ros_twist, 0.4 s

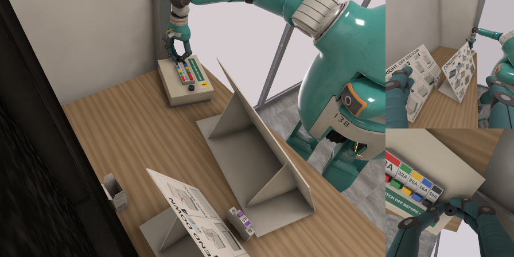R 99 -638 76, 1 1 -100, 1 -100 -1, 9, tips 0 -15 145, 12 8 145, -12 14 146. L 452 117 413, -9 -91 -40, -100 10 0, 126, tips 0 75 145, 12 -74 147, -12 -74 147. Base. Camera 818 -150 739, -55 -30 -78, -55 83 7

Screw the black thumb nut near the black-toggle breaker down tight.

right_twist: {linear: {x: -0.001, y: -0.008, z: -0.001}, angular: {x: 0.02, y: 0.02, z: -2.24}}
right_gripper: {position: 0.000}
right_thumb: {thumb_x: 0.000, thumb_y: -0.002, thumb_z: 0.002}
right_index: {index_x: 0.000, index_y: 0.005, index_z: 0.004}
right_middle: {middle_x: 0.000, middle_y: 0.000, middle_z: 0.000}
left_twist: {linear: {x: 0.000, y: 0.000, z: 0.000}, angular: {x: 0.00, y: 0.00, z: 0.00}}
left_gripper: {position: 0.126}
left_thumb: {thumb_x: 0.000, thumb_y: 0.000, thumb_z: 0.000}
left_index: {index_x: 0.000, index_y: 0.000, index_z: 0.000}
left_middle: {middle_x: 0.000, middle_y: 0.000, middle_z: 0.000}
cmd_vel: {linear: {x: 0.000, y: 0.000}, angular: {z: 0.000}}
